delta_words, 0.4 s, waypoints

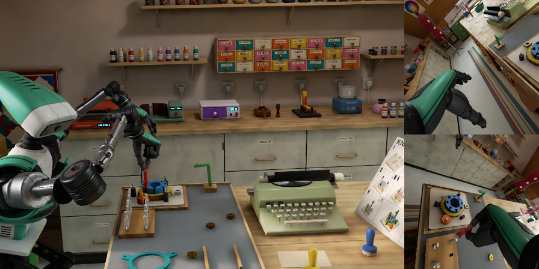R -205 509 1696, 0 100 -1, 54 1 84, 0, tips 15 36 124, 16 56 126, 6 45 63, -10 43 56, -22 42 51. L -273 501 2128, 0 100 -1, -100 0 -8, 96, tips 15 12 123, 21 -106 124, 4 -106 125, -13 -107 122, -28 -104 102. Base. Camera 701, 0 23 97, 100 2 0

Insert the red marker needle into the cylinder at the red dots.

R left 10 down 10 away 60 cw 34 open 1t503515495i502487494m500500500r500500500l500500500 L left 1 down 1 away 1 tipaway 0 B500500500
